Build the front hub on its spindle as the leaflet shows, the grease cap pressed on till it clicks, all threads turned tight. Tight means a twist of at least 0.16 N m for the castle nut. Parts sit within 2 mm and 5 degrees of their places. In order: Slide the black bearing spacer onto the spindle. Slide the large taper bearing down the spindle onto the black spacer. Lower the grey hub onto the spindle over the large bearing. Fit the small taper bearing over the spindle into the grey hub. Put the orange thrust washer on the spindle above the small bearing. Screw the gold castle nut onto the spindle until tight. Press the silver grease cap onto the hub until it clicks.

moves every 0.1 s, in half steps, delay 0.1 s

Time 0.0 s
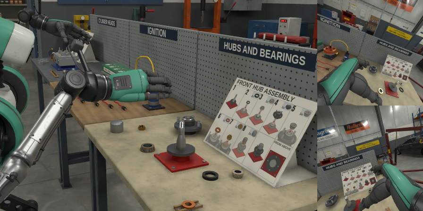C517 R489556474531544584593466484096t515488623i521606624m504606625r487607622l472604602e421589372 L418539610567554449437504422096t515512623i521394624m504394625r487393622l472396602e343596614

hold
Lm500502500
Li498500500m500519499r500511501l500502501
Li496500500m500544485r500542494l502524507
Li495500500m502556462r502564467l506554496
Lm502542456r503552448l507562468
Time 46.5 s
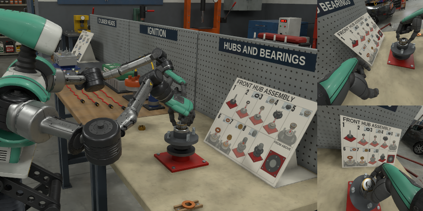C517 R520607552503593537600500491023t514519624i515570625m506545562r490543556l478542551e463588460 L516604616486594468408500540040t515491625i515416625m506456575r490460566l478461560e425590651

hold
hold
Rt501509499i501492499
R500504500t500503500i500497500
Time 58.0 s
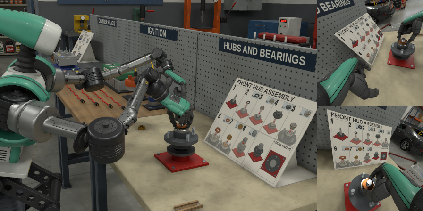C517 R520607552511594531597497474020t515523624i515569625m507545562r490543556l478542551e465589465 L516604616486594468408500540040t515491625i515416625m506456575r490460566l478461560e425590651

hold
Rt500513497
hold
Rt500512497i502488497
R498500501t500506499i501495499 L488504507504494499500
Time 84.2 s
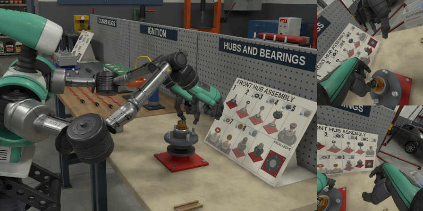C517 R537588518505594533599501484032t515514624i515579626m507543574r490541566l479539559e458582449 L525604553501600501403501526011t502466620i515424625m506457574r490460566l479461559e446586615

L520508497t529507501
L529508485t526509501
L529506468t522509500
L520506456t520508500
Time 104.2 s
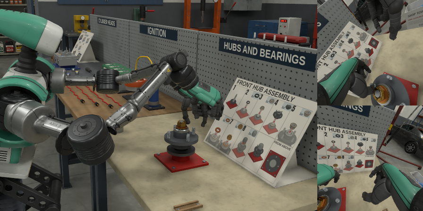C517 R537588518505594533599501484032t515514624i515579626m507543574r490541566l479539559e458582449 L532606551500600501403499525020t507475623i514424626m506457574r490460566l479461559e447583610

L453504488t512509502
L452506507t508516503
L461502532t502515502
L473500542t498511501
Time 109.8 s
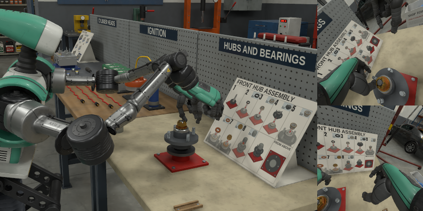C517 R537588518505594533599500484032t515514624i515579626m507543574r490541566l479539559e458582449 L529605557500600501403500524018t519473623i514424626m506457574r490460566l479461559e446584617

L517506464t513525498
L505502456t512509498
L495500451t511496500
L482500456t512486501
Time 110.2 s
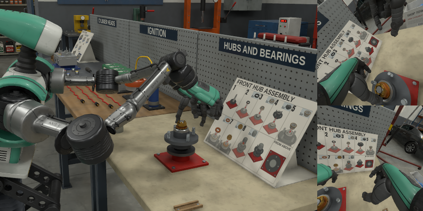C517 R537588518505594533599500484032t515514624i515579626m507543574r490541566l479539559e458582449 L531606553499600501403499526056t518512622i514424626m506457574r490460566l479461559e447583612

L475502467t508478502
L467504491t498480501
L461500510t488486501
L462498531t487491500e489508547
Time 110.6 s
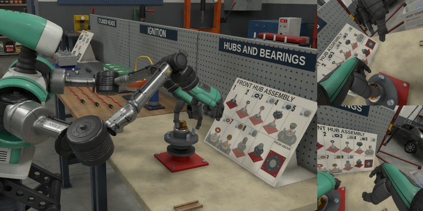C517 R537589517505594534599501484032t515514624i515579626m507543574r490541566l479539559e458582449 L526607547500600501403500525034t528490624i514424626m506457574r490460566l479461559e447585611

L471498538t489495500
L484500527
hold
L498500501
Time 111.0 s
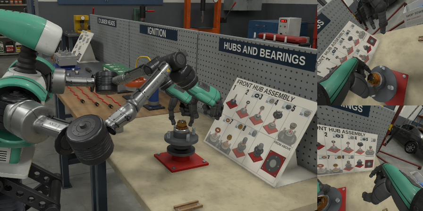C517 R537588518505594533599500484032t515514624i515579626m507543574r490541566l479539559e458582449 L521606553500600501403500525028t515483624i514424626m506457574r490460566l479461559e445586620

hold
L498498501500498500500
L500498500500490500500
L499498498500482500500
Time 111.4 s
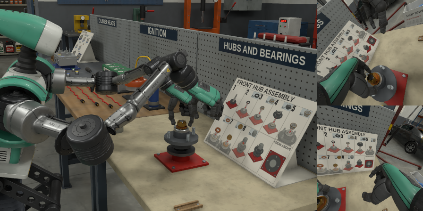C517 R537588518505594533599500484032t515514624i515579626m507543574r490541566l479539559e458582449 L521606553500600501403500523028t515483624i514424626m506457574r490460566l479461559e445586620

L499498498498474501500
L499498498500468500500
L499496498499464498500
L499496498499466498500
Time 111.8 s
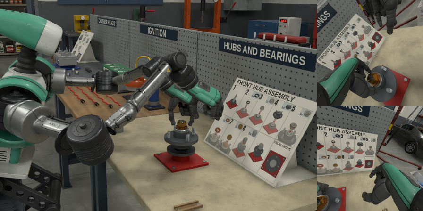C517 R537588517505594533599500484032t515514624i515579626m507543574r490541566l479539559e458582449 L521606553499600500400499504028t515483624i514424626m506457574r490460566l479461559e446586617

L499496498499472498500
L500498500500480500500
L498500501500488500500
L498500501
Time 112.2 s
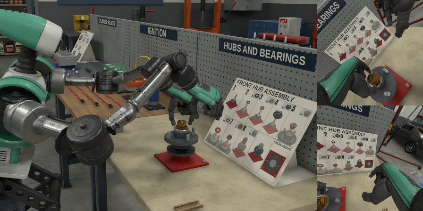C517 R537588517505594533599500484032t515514624i515579626m507543574r490541566l479539559e458582449 L521606553500600500401500486028t515483624i514424626m506457574r490460566l479461559e446585614

hold
hold
Lt500496500i500509500
hold
Lt500496500i500510500
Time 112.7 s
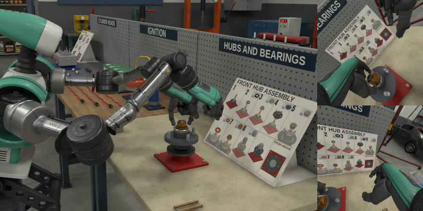C517 R537588517505594533599500484032t515514624i515579626m507543574r490541566l479539559e458582449 L521606553500600500401500485024t515481624i514428626m506457574r490460566l479461559e447585613

Lt500496500i500510500
Lt500496500i500505500
Lt500496500
Lt500495500
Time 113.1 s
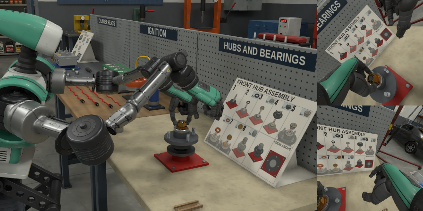C517 R537588517505594533599500484032t515514624i515579626m507543574r490541566l479539559e458582449 L521606553500600500401500485016t515477624i514434627m506457574r490460566l479461559e447584613

Lt500495500
Lt500492498i502517496
Lt502476492i506534487m500500497r500499498l500500498
Lt504461482i510547474r500500497
Lt505457479i511548471m500500497l501500497
Lm500500497r500500497
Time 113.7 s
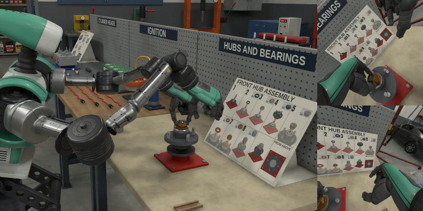C517 R537588518505594533599501484032t515514624i515579626m507543574r490541566l479539559e458582449 L521606553500600500401500485013t515474624i515436627m506456572r490460564l479460558e447584613

Lm500500497r500500497l501500498
Lt505460480m500500497l500500498
Li511549471m500500497r500500497l500500498
hold
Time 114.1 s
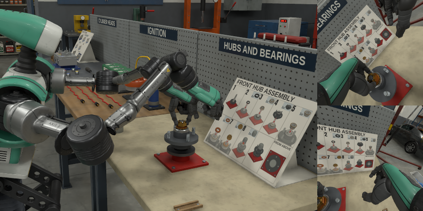C517 R537588517505594533599500484032t515514624i515579626m507543574r490541566l479539559e458582449 L521606553500600500401500485012t515472624i515434626m507456568r490460561l479460555e447585614

Lm500500497r500499497l500499498
hold
L502498499m500500497r500499498l500499498
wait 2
L500498500500514500500m500499499r499499499l500499499
L499498498501528502500
